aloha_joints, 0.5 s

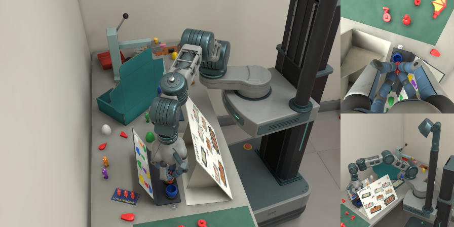R joints 26 -76 45 60 -1 75 90, 527 306 128, -1 0 -100, 77 -63 -1, 12, tips 0 -15 157, 15 0 157, 0 15 158, -14 0 157. Torso joints 485. Base. Camera 727 990 1026, -22 -71 -67, -94 33 -4
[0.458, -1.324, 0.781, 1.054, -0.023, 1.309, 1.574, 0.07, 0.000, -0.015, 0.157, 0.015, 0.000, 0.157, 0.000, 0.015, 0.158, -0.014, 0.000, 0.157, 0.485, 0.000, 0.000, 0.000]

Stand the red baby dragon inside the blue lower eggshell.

[0.476, -1.325, 0.846, 1.097, -0.076, 1.206, 1.627, 0.00, 0.000, -0.010, 0.155, 0.007, 0.000, 0.153, 0.000, 0.006, 0.153, -0.006, 0.000, 0.153, 0.485, 0.000, 0.000, 0.000]
